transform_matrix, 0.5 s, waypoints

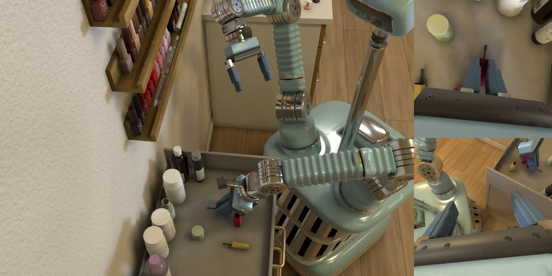R 285 -171 224, 15 73 -67, 99 -10 12, 94. L 553 12 29, 42 -42 -81, -71 -71 0, 15. Camera 891 519 1101, -33 -54 -78, -80 59 -7
right matrix: -0.020 0.988 0.154 0.285 0.678 -0.100 0.728 -0.171 0.735 0.119 -0.668 0.224; gripper: 0.094
left matrix: 0.572 -0.706 0.418 0.553 -0.569 -0.708 -0.417 0.012 0.591 0.001 -0.807 0.029; gripper: 0.015

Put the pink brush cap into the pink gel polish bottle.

right matrix: -0.021 0.988 0.154 0.284 0.678 -0.100 0.728 -0.171 0.735 0.120 -0.668 0.224
left matrix: 0.139 -0.883 0.449 0.502 -0.823 -0.355 -0.443 0.013 0.551 -0.308 -0.776 0.100; gripper: 0.000
